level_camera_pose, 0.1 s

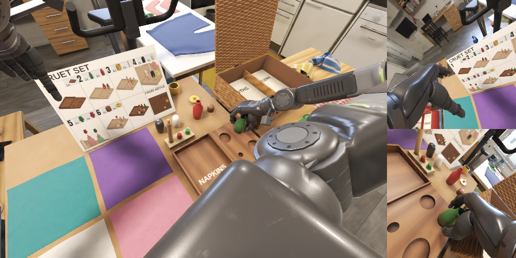R 214 543 433, 0 100 0, -77 0 64, 52, tips 15 13 124, 24 80 125, 6 80 125, -10 41 63, -22 40 55. L -338 264 322, 0 100 -1, 72 0 -70, 96, tips 15 12 123, 21 -106 124, 4 -106 125, -13 -107 122, -28 -104 102. Base. Head -46 52. Camera 609, 2 80 60, 100 -3 0
R554636358500600500423500564052t500500500i500500500m500500500r500500500l500500500 L415566330500600499572500430096t500500500i500500500m500500500r500500500l500500500 B500500500 E500500

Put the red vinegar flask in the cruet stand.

R554636358500600500423500564053t500499500i500501500m501500500r500500503l500500503 L415566330500600499572499430096
